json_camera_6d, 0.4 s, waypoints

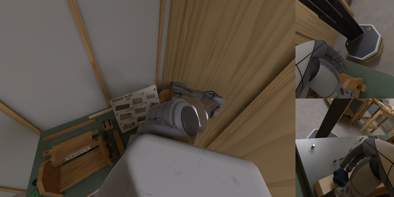R 244 126 892, -1 74 67, -39 62 -68, 44, tips 14 21 134, 26 80 135, 7 81 135, -11 44 71. L -520 356 288, -27 58 76, -95 -28 -12, 44, tips 14 -21 134, 25 -81 135, 7 -81 136, -11 -44 71. Base. Head -75 42. Camera 1597, 0 -74 -67
{"right": {"position": [0.244, 0.126, 0.892], "rotation": [0.920, 0.268, -0.284, -0.391, 0.616, -0.684], "gripper": 0.044, "thumb": [0.014, 0.021, 0.134], "index": [0.026, 0.080, 0.135], "middle": [0.007, 0.081, 0.135], "ring": [-0.011, 0.044, 0.071]}, "left": {"position": [-0.520, 0.356, 0.288], "rotation": [-0.147, 0.760, -0.633, -0.951, -0.284, -0.120], "gripper": 0.044, "thumb": [0.014, -0.021, 0.134], "index": [0.025, -0.081, 0.135], "middle": [0.007, -0.081, 0.136], "ring": [-0.011, -0.044, 0.071]}, "base": [0.000, 0.000, 0.000], "head": [-1.303, 0.728]}

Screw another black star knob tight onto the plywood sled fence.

{"right": {"position": [0.244, 0.126, 0.891], "rotation": [1.000, -0.004, -0.002, 0.002, 0.666, -0.746], "gripper": 0.041, "thumb": [0.014, 0.024, 0.134], "index": [0.026, 0.078, 0.135], "middle": [0.007, 0.078, 0.135], "ring": [-0.011, 0.044, 0.070]}, "left": {"position": [-0.520, 0.356, 0.288], "rotation": [-0.147, 0.761, -0.632, -0.951, -0.284, -0.120], "gripper": 0.044, "thumb": [0.013, -0.021, 0.134], "index": [0.025, -0.082, 0.135], "middle": [0.007, -0.081, 0.136], "ring": [-0.011, -0.044, 0.071]}, "base": [0.000, 0.000, 0.000], "head": [-1.302, 0.728]}
